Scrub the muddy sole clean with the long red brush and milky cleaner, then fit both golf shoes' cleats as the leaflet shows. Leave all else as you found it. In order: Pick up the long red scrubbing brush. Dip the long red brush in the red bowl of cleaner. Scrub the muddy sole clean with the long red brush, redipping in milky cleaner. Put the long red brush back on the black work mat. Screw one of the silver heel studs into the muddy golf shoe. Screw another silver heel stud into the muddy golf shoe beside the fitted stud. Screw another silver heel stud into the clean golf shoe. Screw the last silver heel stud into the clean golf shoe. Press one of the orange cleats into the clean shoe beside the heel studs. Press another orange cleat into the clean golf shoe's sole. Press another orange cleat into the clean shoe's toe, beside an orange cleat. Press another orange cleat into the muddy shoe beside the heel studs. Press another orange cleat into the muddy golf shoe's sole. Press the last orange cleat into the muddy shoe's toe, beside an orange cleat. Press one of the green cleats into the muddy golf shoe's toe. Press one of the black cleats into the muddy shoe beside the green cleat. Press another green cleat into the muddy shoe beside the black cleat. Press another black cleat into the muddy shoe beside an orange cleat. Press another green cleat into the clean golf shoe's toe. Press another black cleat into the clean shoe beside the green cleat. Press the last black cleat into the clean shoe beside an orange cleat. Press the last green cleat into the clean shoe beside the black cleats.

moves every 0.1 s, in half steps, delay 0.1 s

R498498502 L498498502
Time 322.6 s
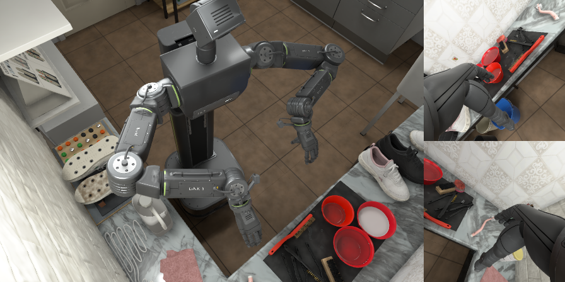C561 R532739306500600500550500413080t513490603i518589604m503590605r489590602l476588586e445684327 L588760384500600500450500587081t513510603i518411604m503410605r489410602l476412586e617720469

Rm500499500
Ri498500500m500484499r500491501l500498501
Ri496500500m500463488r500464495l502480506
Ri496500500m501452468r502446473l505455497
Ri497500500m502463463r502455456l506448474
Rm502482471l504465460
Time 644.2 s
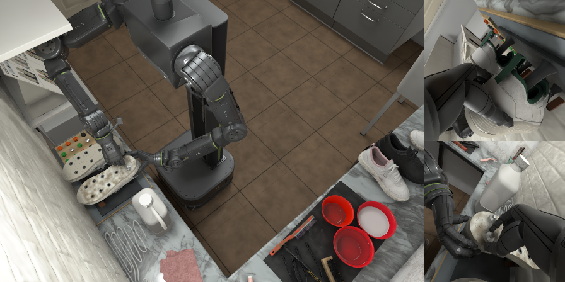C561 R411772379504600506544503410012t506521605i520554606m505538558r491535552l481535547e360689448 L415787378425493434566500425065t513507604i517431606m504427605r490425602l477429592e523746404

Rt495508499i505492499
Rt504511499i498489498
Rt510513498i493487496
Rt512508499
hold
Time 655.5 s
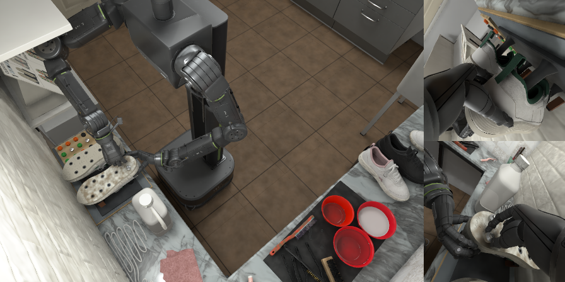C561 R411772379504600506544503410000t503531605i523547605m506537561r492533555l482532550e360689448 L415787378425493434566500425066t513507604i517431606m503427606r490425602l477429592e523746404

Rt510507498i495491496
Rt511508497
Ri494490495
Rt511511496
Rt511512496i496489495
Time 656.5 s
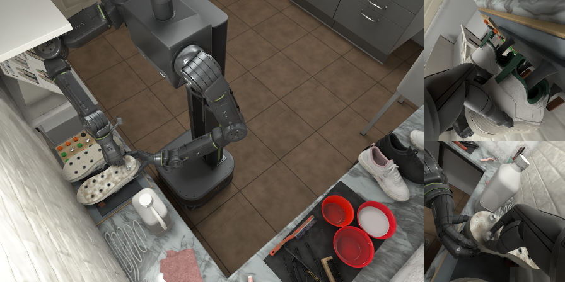C561 R411772379504600506544503410009t511524605i513553605m506537561r492533555l482532550e360689448 L415787378425493434566500425066t513507604i517431606m503427606r490425602l477429592e523746404

Rt495499500i506502500
Rt489503500i511498500
Rt487506500i512495500
Rt492508500i508493500
Rt500509500i501491499
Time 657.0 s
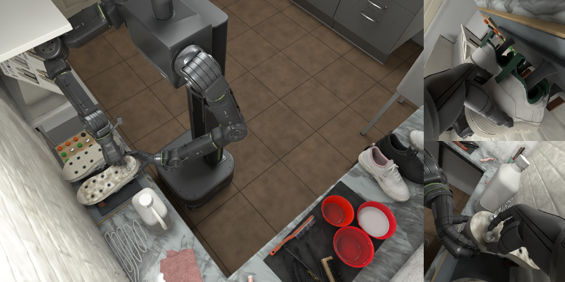C561 R411772379504600506544503410008t501524605i524552605m506537561r492533555l482532550e360689448 L415787378425493434566500425066t513507604i517431606m503427606r490425602l477429592e523746404

Rt508512499i495488497
Rt511513498i493487495
Rt512508499i494491497
hold
Rt511506498i495492496
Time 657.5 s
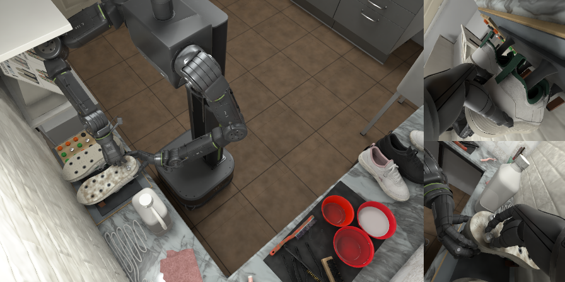C561 R411772379504600506544503410000t503531605i523547605m506537561r492533555l482532550e360689448 L415787378425493434566500425066t513507604i517431606m503427606r490425602l477429592e523746404

Rt511508498i495491496
Rt511509497i495491495
Rt511510496i495490495
Rt512512496
Ri498489496
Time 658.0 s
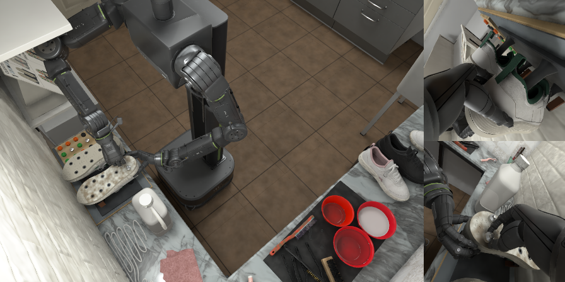C561 R411772379504600506544503410004t506527605i516550605m506537561r492533555l482532550e360689448 L415787378425493434566500425066t513507604i517431606m503427606r490425602l477429592e523746404

hold
R500500502500500500500t507498500i498503500
Rt506495500i498505500
Rt505495500i499506500
Rt499497500i503504500
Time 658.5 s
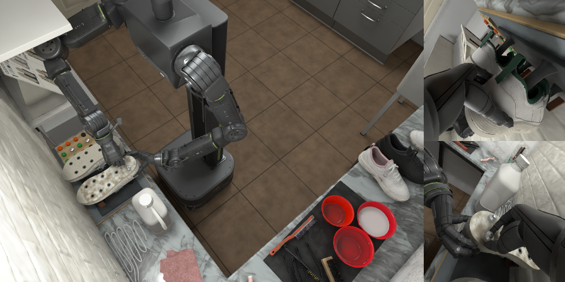C561 R411772378504600506544504410009t510523605i513553605m506537561r492533555l482532550e361689448 L415787378425493434566500425066t513507604i517431606m503427606r490425602l477429592e523746404

Rt492501500i509501500
Rt488505500i512496500
Rt489506500i510494500
Rt497508500i504492500
Rt505511499i497490498
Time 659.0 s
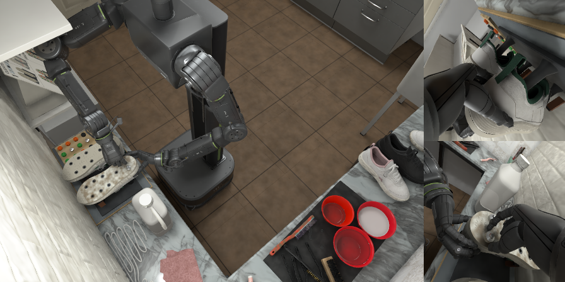C561 R411772378504600506544504410005t500526605i525551605m506537561r492533555l482532550e361689448 L415787378425493434566500425066t513507604i517431606m503427606r490425602l477429592e523746404

Rt511513498i493487496
Rt513509500i494490497
Rt511507500i495491497
Rt511507499
Rt512508498i495491496
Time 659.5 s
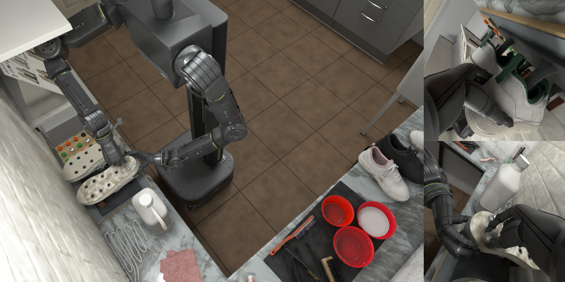C561 R411772379504600506544504410000t503530605i522547605m506537561r492533555l482532550e361689448 L415787378425493434566500425066t513507604i517431606m503427606r490425602l477429592e523746404

Rt512509497
Rt512509497i495491495
Rt512510497i495490495
R500500502500500500500
Rt512511497
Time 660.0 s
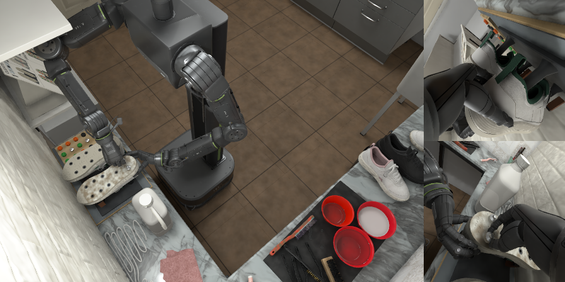C561 R411772378504600506544504410002t505529604i515549605m506537561r492533555l482532550e361689448 L415787378425493434566500425066t512507604i517431606m503427606r490425602l477429592e523746404

Rt509510497i500490496
Rt509504498i500496498
Rt509495500i499504500
Rt508492501i498507500
Rt507494501
hold
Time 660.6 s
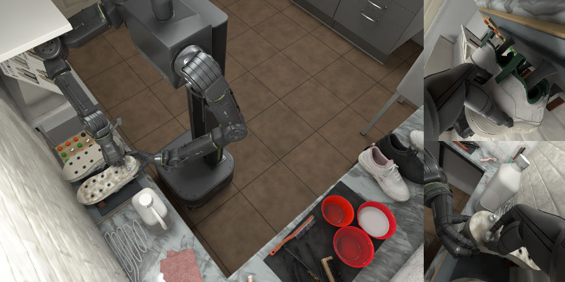C561 R411772379504600506544504410010t511522604i513554605m506537561r492533555l482532550e361689448 L415787378425493434566500425066t513507604i517431606m503427606r490425602l477429592e523746404

Rt500499500i500502500
hold
Rt500501500i500501500
Ri500502501m500500501
hold
Rt500499500i499503501
R502498504 Lm502514497l499503501
Rt500502500i499501501
R502498504t500506500i500496501
Lt497467502l501502500
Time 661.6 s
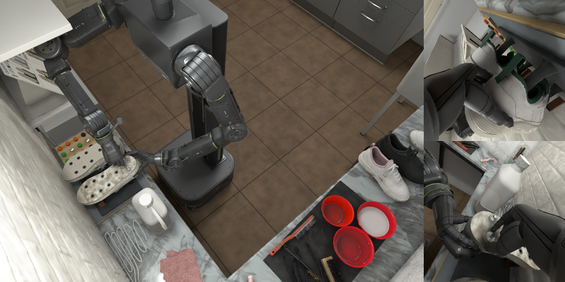C561 R411772379504600506544503410012t512522605i512557606m506537562r492533555l482532550e360689448 L415787378425493434566500425066t513507604i517431606m504427605r490425602l476429592e523746404

Rt500503500i501493500
Rt500500499i501491499
hold
Rt501513497i502488496r500501500 Lm500514498l500504501
Rt503527491i504478490m500500497r500500498l500501498
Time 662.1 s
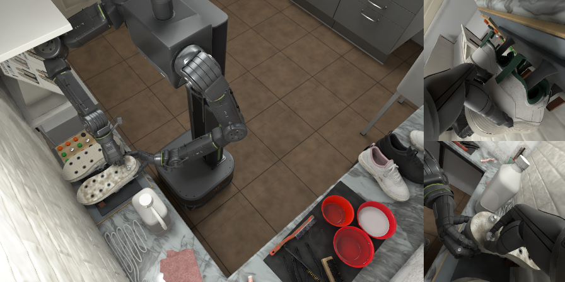C561 R411772379504600506544503410009t512523604i513551606m506537562r492533555l482532550e360689448 L415787378425493434566500425066t512507604i518431606m505427605r490425602l477428592e523746404

Rt505537483i507469481l501500498
R502500502502510500500t505535483r500500497
R502500502502524502500i506468481m500500497l501500498
R502500502502534502500r500500498 Lt498467502l500502500
R500500502500540504500i507468482m500500497r500500498l500500498
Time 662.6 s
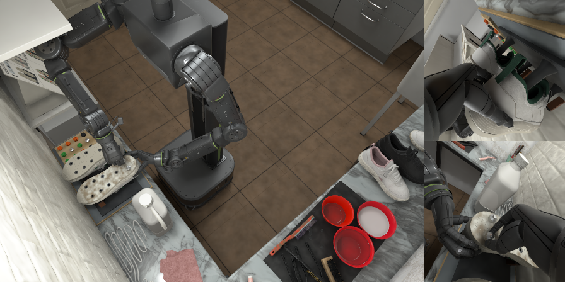C561 R412772379504600507537505407005t511526604i513550605m506537558r492534552l483533547e360693450 L415787378425493434566500425066t512507604i517431606m504427606r490425602l477429592e523746404

R500500502500542504500
R500500502500542504500t508534483m500500497r500500498l500500498 Ll501504501
R500498502500542502500e506532508
R498498502502542502500t512534483m500500498r500500498l500501498
R498500502502542502500
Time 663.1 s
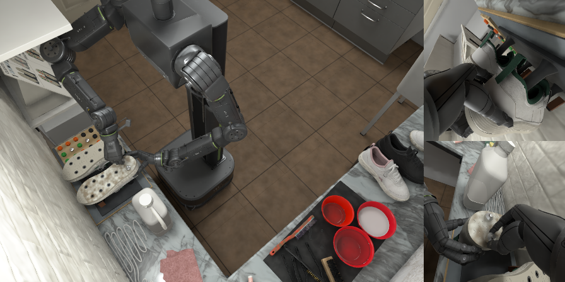C561 R412772379504600506508506401004t506526604i514550605m506537554r492533550l482533545e361701453 L415787378425493434566500425066t512507604i518431606m504427606r490425602l477428592e523746404

R500500502502542504500t515534483i506469482m500501498r499501498 Lt499467502l500503500
R500500502500532504500
hold
R500498502
Rt517534483i506470483r500501499l500501499
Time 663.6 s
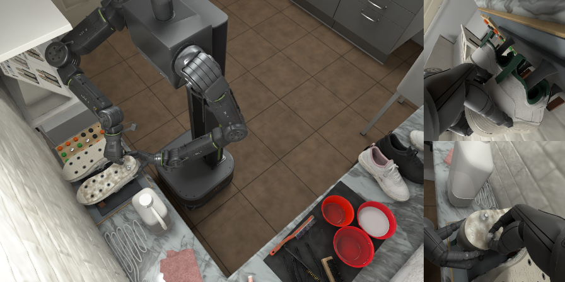C561 R412772379504600506485506401004t506527604i514549605m506538552r491534548l482534543e363705453 L415787378425493434566500425066t512507604i518431606m504426606r490425602l477428592e523746404

Ll500504501
hold
Rt511522492i503480492
Rt502504499i501496499
R500496502t500499500i501501500l500499501 Lt500467502
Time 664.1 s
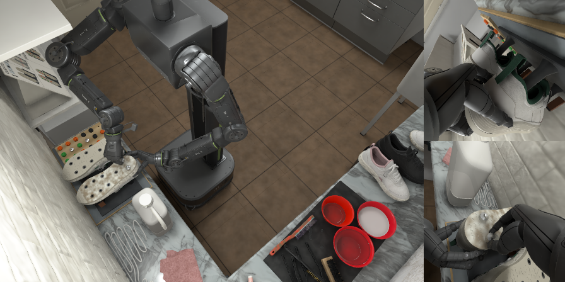C561 R412772379504600506485506401005t506526604i513550606m506538552r492535547l482535543e363705453 L415787378425493434566500425066t512507604i518431606m504426606r490425602l477428592e523746404

Rt500499500i501501500
R500490502t500498500i500501500
R500476502t500498500i500501500r500499500
R494460506500502500500t502494500i499506499m500499503r500499502l501500501
R477452517500506500500t505494500i499508499m500498506r500499505e477466517
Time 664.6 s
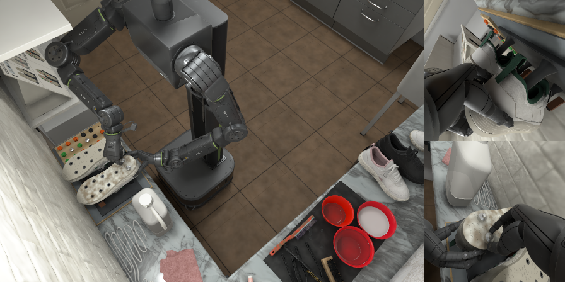C561 R411769379504600506485506401009t506523604i514553606m506538552r492534547l482534543e362703453 L415787378425493434566500425066t513507604i518431606m504427606r490425603l477429592e523746404

R455454534500510500500t505499500i498503499m499499507l501499504 Lt500480503i499510499m500509499r500503500l501502500
R428468557500516502500t504498500i499503500m499499506l500499503 Lt500497501i500502500m500502500r500501500l500501500
R413484573500522502500t503499500m500500504r500500502 Lt500501500i500499500m500499500r500499500l500499500
R403494582498524502500m500500502r500500502l500500501e460482606 Lt500501499i500498500m500498500r500498500l500500501
R401498584498526502500i500501500m500500502l500500501e466480609 Lt500501499i500498500m500498500r500497500l499496500
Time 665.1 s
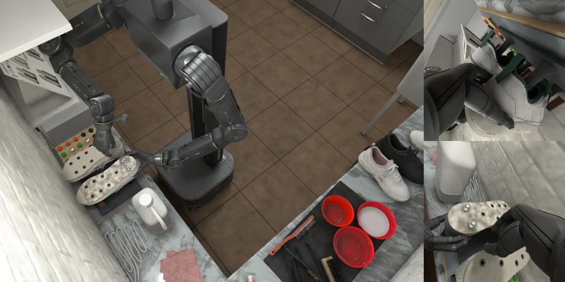C561 R399762388504600505475506403016t512519604i513560605m505536561r492534552l482533547e354698467 L415787378425493434566500425071t513510603i517429606m504425606r490424602l477428592e523746404

R399498584498526502500m500501501r500500502l500500501e474480611 Lt500501499i500498500m500498500r500497500l500499500
R399496584498526504500r500500502l500500501e480476611 L508500508t499507496i500490500m500490500r500492500l500491497
R401498584500526504500l501500501 L529502525t501514492i500480496m500480496r500483497l500484492
R401500584500526504500l501500501 L554504546t500514492i500477493m500481495r500482495l500480489
R403510582500526502500l501500502 L577506567t498509495i500484494m500487495
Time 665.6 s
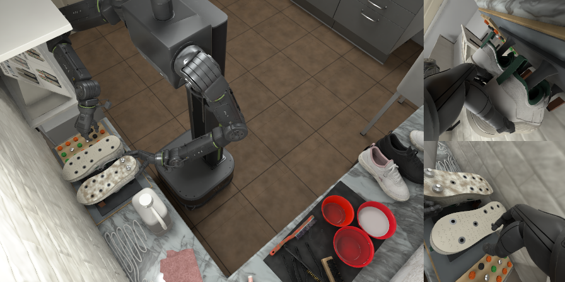C561 R377762406503600502457503410018t512518604i513560605m505537562r492534555l482533549e350693491 L417787380425493434566500425081t513519599i517415605m504411605r490411602l477417588e526745406

R407528576498526504500l500500501 L573506583t499502498r500494497
R420558561498524504500l500500501 L542504598500502500500t500498501l499495496
R434586545498522504500e513528528 L496504604500504500500t501497502l499497498
R449608530500520502500e512542502 L454502602t501497503l499497498
R459618520500518502500e514552487 L425500593500506502500t500496503l499497498
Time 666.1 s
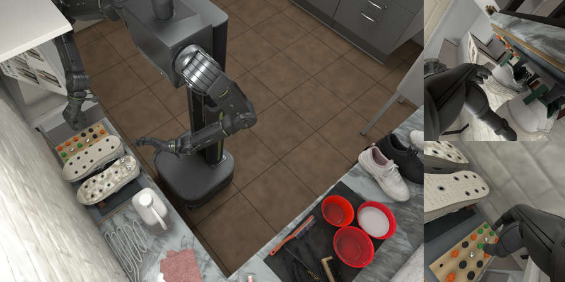C561 R359772419501600501442501419018t512518604i513560605m505537562r492534555l482533550e353696503 L426788399424493435565500424081t513522596i518403600m504402601r490402598l477407582e530742419

R469624517498516502500e517562481 L409496577t500497502
R475618519498512502500 L404494550500506500500
R483600521 L406494506t500499500
R491574516 L415492469
R496542510 L426492449
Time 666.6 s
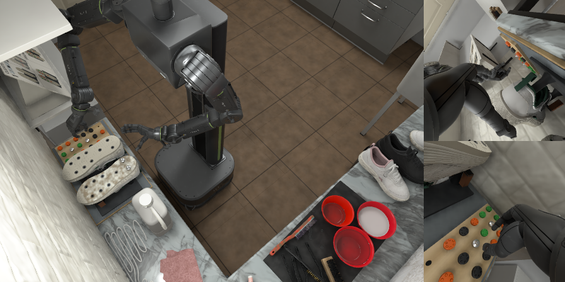C561 R353797423501600501435501424018t512518604i513560605m505537562r492534555l482533550e356708500 L406788410423493437563500422081t513519599i517403600m504402601r490402598l476404580e516748422

L440492450
L455494462
L471496475
L485496487
hold
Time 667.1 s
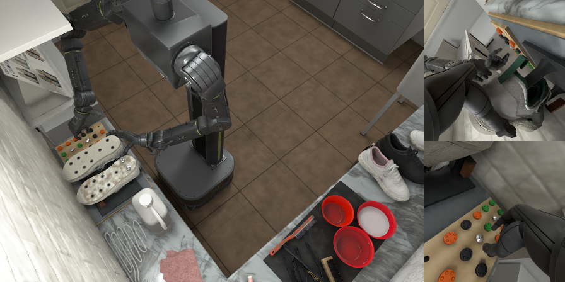C561 R352800424501600500434501424018t512518604i513560605m505537562r492534555l482533550e357709500 L395787401422493438563500422081t513518599i517403600m504402601r490402598l476404580e508751416

hold
hold
Lt500499501i500502501m499501501r500501501l500501501
L502500500t500493504i500508504m499507504r500507504l500506505
Lt500489505i500512505m500512504r500512504l500510507
Lt500489504i500511504m500512503r500512503l500510507
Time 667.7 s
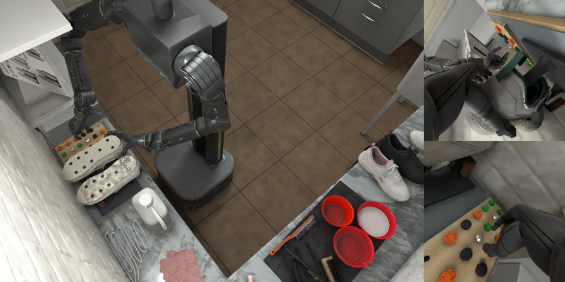C561 R352800424501600500434501424018t512518604i513560605m505537562r492534555l482533550e357709500 L394787401422493438563500422081t513516601i517407602m503406603r490406600l476407583e508751416

Lt500488503i500509503m500511502r500510502l501511506
Lt500491501i500508501m500511501r500510501
Lt500507497i500507500m500511500r500511500l500509504
Lt500509497i500504500m500505500r500504500l499500500
Li500504500m500498500r500498500
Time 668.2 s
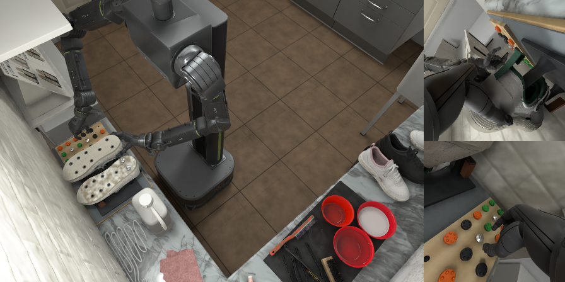C561 R352800424501600500434501424018t512518604i513560605m505537562r492534555l482533550e357709500 L394787401422493438563500422074t513509603i517422605m503423605r490422602l477422591e508751416

Lt500499500i500502500m500501500r500501500l500501500
Lt500484504i500509501m500505500r500502500
Lt501470504i500515500m500510499
Lt500503500i500502500m500501500r500503500
Lt499494501i500503500m500503500r500508500l499500500
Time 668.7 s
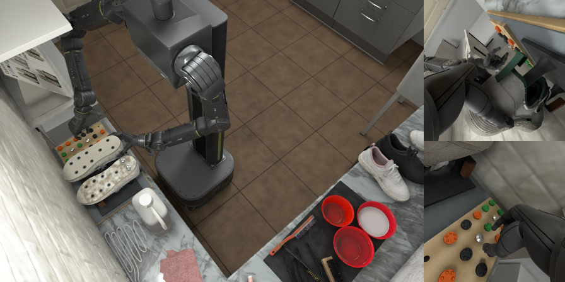C561 R352800424501600500434501424018t512518604i513560605m505537562r492534555l482533550e357709500 L395787401422493437563500422067t514506604i517429606m503425605r490423602l477425592e508751416

Lt499481502i500510499m500507499l500501500
Lt499466501i500515498m500509499r500504500
Lm500509499r500504500
Lt499461501i500520496m500515498r501505500
Lt498462501
hold
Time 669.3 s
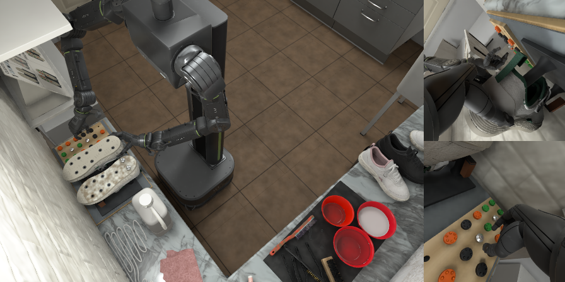C561 R352800424501600500434501424018t512518604i513560605m505537562r492534555l482533550e357709500 L395787401422493437563499422065t514507604i518430605m503427605r489425602l477427592e508751416

hold
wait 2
R502498496
hold
hold
Lt497462501i499520497
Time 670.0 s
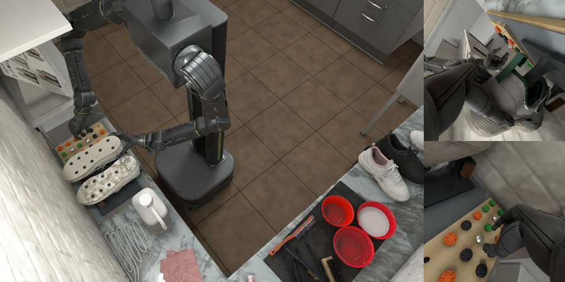C561 R352800424501600500434501424018t512518604i513560605m505537562r492534555l482533550e357709499 L395787401422494437563500422066t514507604i518430606m503426606r490425602l477427592e508751416

hold
L502498500500500502500
hold
R504506498 Lt496463501m501515498
R506520494
R508534492
R506540494
R504536496
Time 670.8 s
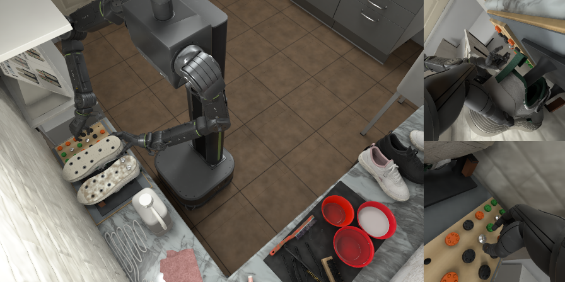C561 R353804423501600500435501424018t512518604i513560605m505537562r492534555l482533550e358712497 L395787401422493437563500422066t514507604i518430606m504426606r490425602l477427592e508751416

R504526498 Lt495463500
R504518500
hold
R502502500
hold
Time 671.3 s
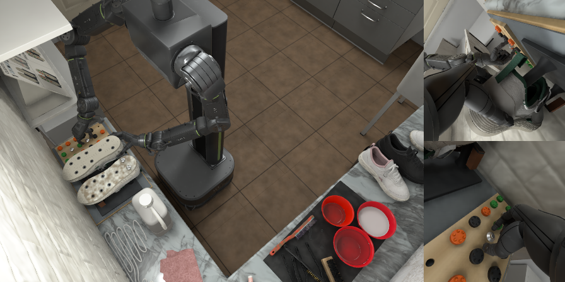C561 R353809422501600500434501424018t512518604i513560605m505537562r492534555l482533550e360715496 L395787401422493437563500422066t513506604i518430606m504426606r490425602l477427592e508751416

Rt500501500i500499500
Rt500504500i500495500
Lt495464500l501500500
Rt500504500i500495500
Rt500503500i500495500
Rt500503500i500495500
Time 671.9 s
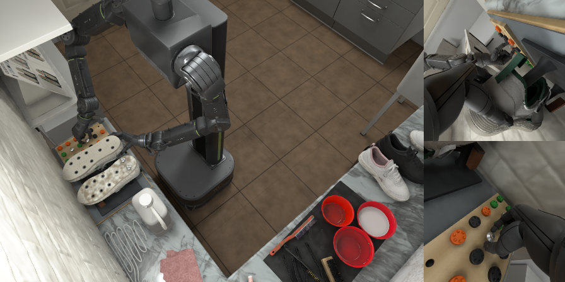C561 R353809422501600500434501424011t513523604i513555605m505537562r492534555l482533550e360715496 L395787401422493437563500422066t513506604i518430606m504426606r490424602l478426592e508751416

Rt500503500i500495500
Rt500504500i501495500
Rt500502500i500496499
Rt500507498i501492497m500500499r500500498l500500499 Lt496465501
Rt501511496i502488495m500500497l501500498
R502490500i502489496r500500497e494490496
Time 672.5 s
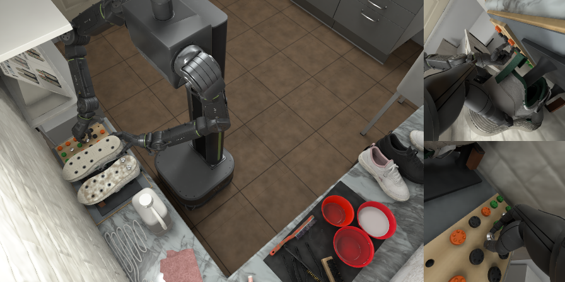C561 R353809422501600500434501424008t512524604i513551605m505537561r492534555l482533549e360715496 L395787401422493437563500422066t513506604i518430606m504426606r490424602l478426592e508751416

R502474500t501513496i502489496m500500497l501500498
R504444498m500500497r500500498l500500498
R508414494r500500498l500500498
R514390489500494500500
R517378485500486500500m500500498r500500498l500500498e473430523 Lt497465501l499500500
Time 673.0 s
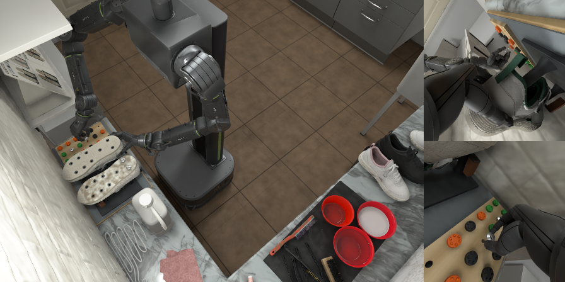C561 R353799422500600500434500425007t512524604i513551605m506537557r492533551l482533546e356708499 L395787401422493438563500422066t513506604i518430606m504426606r490424602l478426592e508751416

R521374483502474498500e473422521
R525376483502462498500t502512497m500500498r500500498l500501498e475416519
R531380481502456498500
R535386479500452496500m500500498r500501498
R541406472500452496500
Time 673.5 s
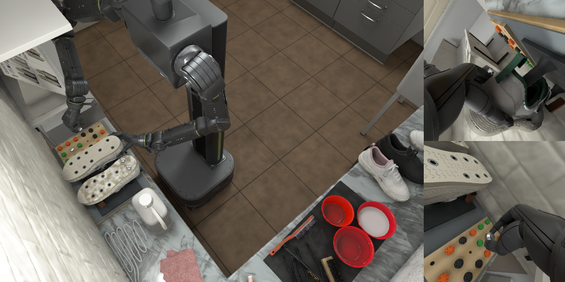C561 R358774418501600501453501412007t513524604i513551605m506537555r492533549l482534544e352692503 L395787401422493437563500422066t513507604i518430606m504426606r490424602l477426592e508751416

R547430466500450496500
R555458460500450498500
R560478456500452498500e488472446
R566492453500452496500
R568500451500452496500
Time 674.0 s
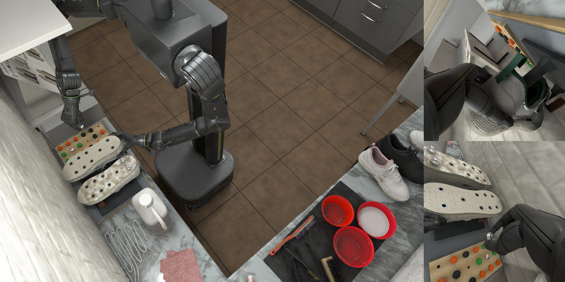C561 R368762411502600501486502401007t513524604i513551605m506537553r492534548l482534544e349684496 L395787401422493437563500422066t513506604i518430606m504426606r490424602l477426592e508750416

R568504449500452496500 Lt497466501
R570504449500452498500
R570504449500454498500
R570502449500454498500
R560502456500458498500
